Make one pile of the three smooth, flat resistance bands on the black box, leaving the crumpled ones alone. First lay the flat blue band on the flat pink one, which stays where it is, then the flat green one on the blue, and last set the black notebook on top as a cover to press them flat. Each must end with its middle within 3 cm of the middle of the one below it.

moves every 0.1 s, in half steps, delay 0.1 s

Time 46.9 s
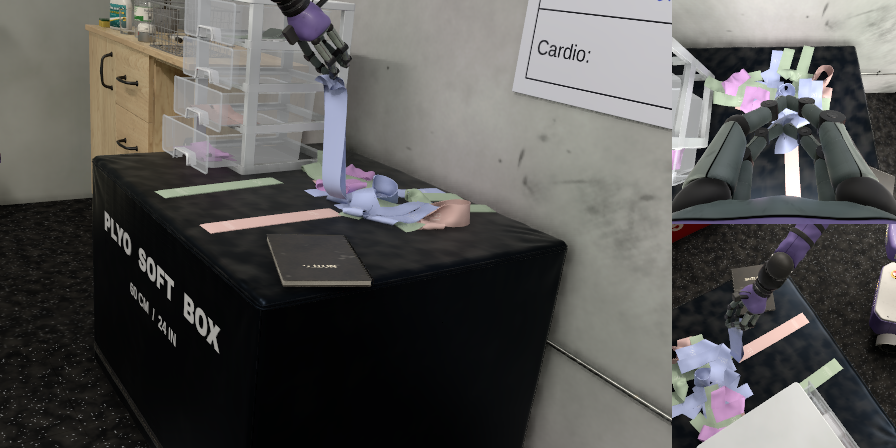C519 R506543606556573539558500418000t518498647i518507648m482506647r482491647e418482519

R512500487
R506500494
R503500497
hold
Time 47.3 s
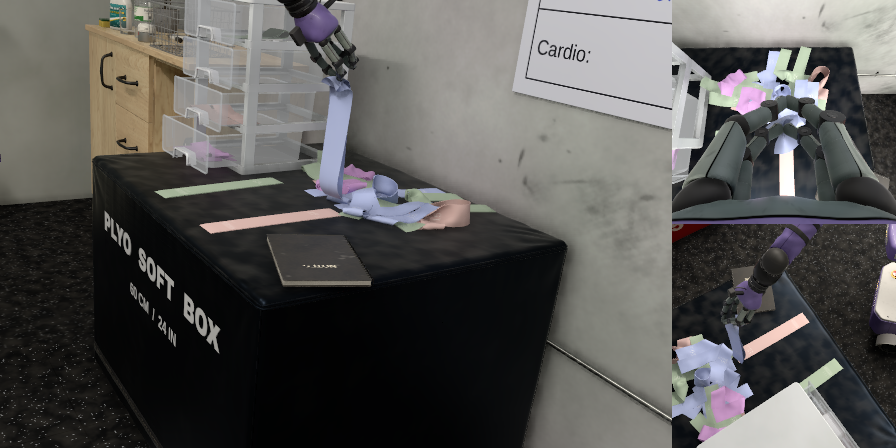C519 R509543604555573540559500419000t518498647i518507648m482506647r482491647e420483517

hold
R500498500
hold
R499500503
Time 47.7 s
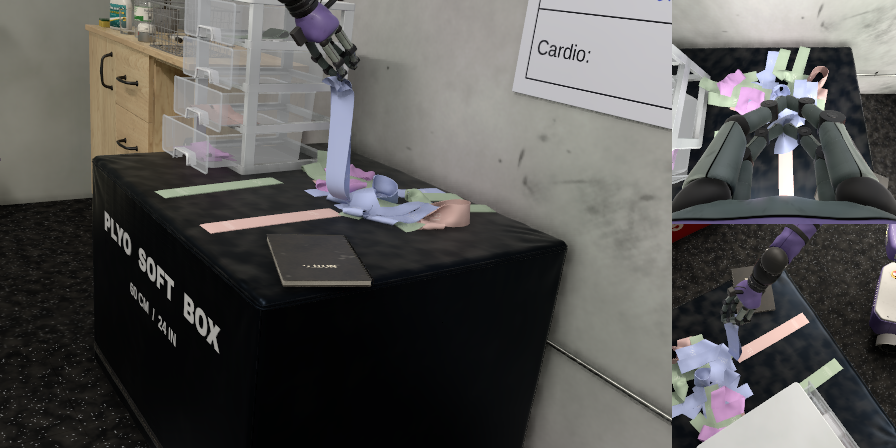C519 R509543603555573540558500419000t518498647i518507648m482506647r482491647e420483517

hold
hold
hold
hold
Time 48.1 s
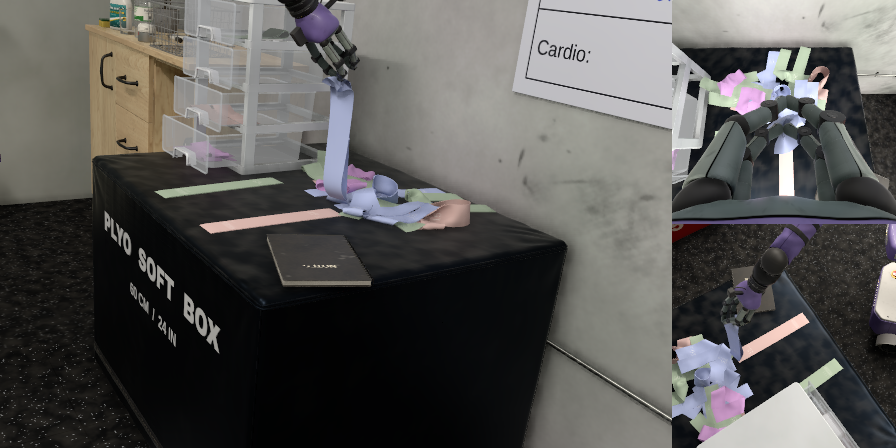C519 R509543603555573540559500419000t518498647i518507648m482506647r482491647e420484517

hold
R499498498
hold
hold
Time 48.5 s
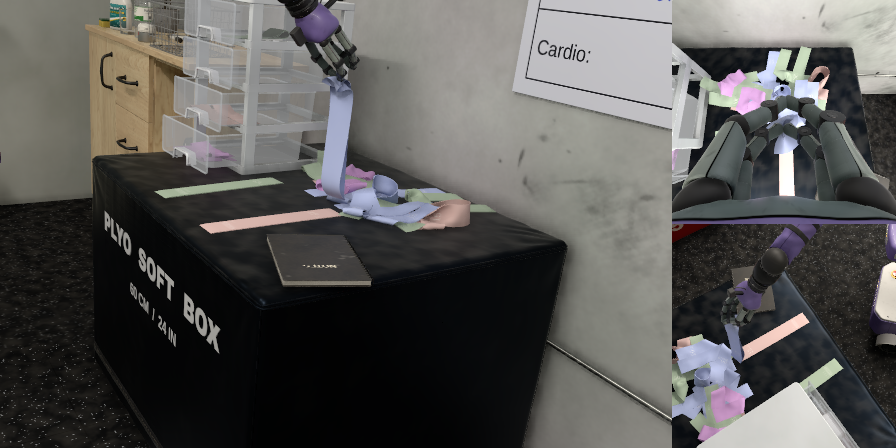C519 R509543604555573540559500419000t518498647i518507648m482506647r482491647e420483517

hold
hold
hold
hold
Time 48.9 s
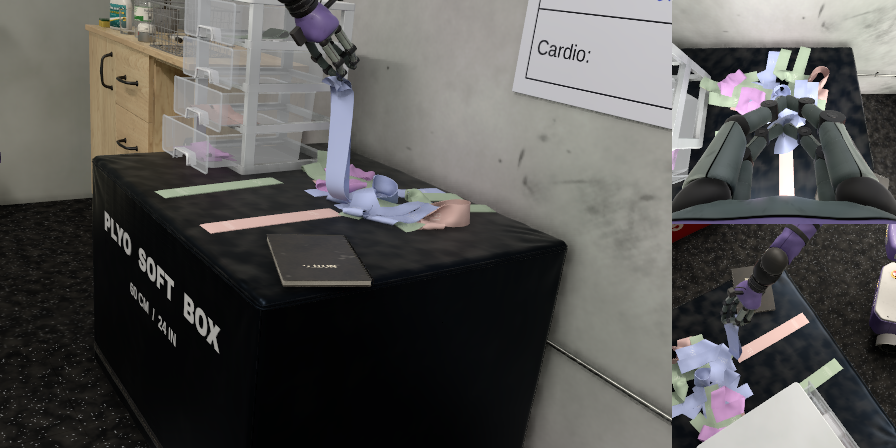C519 R509543603555573540558500419000t518498647i518507648m482506647r482491647e420483517

hold
hold
hold
R496498501
